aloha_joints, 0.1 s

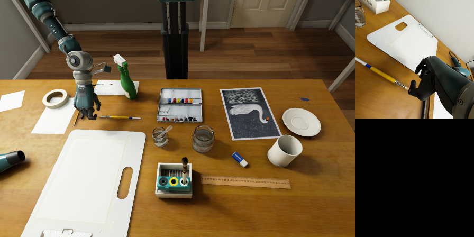R joints 57 81 -107 113 7 -31 89, 398 -331 56, -1 4 -100, 100 -2 -1, 12, tips 17 28 107, 18 66 108, 7 44 74, -10 40 66, -21 39 59. Torso joints 765. Base. Camera 893 38 685, -60 -3 -80, -1 100 -3
[0.988, 1.422, -1.859, 1.980, 0.121, -0.537, 1.551, 0.12, 0.017, 0.028, 0.107, 0.018, 0.066, 0.108, 0.007, 0.044, 0.074, -0.010, 0.040, 0.066, -0.021, 0.039, 0.059, 0.765, 0.000, 0.000, 0.000]

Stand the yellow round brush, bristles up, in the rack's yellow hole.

[0.857, 1.372, -1.822, 1.924, -0.085, -0.470, 1.807, 0.12, 0.018, 0.029, 0.106, 0.018, 0.065, 0.108, 0.007, 0.044, 0.073, -0.010, 0.040, 0.066, -0.021, 0.039, 0.059, 0.765, 0.000, 0.000, 0.000]
